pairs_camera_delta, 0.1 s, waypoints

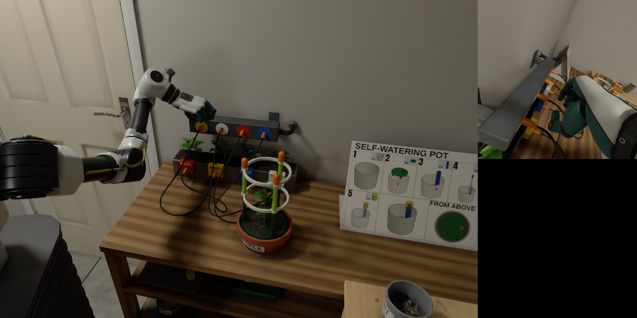R -122 -131 1201, 29 70 65, 94 -9 -33, 12, tips 17 28 107, 17 66 108, 7 43 74, -10 40 66, -21 39 60. Base. Camera 823, 0 -84 -54

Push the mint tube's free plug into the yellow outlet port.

position x=+18 y=-5 z=-7 rotation rx=+2.2 ry=-0.2 rz=-2.7 grip=+1 thumb thumb_x=+0 thumb_y=-1 thumb_z=+0 index index_x=+0 index_y=+1 index_z=+0 middle middle_x=+0 middle_y=+0 middle_z=+0 ring ring_x=+0 ring_y=+0 ring_z=-1 little little_x=+1 little_y=+0 little_z=+0 | base forward=+0 left=+0 turn_left=+0.0
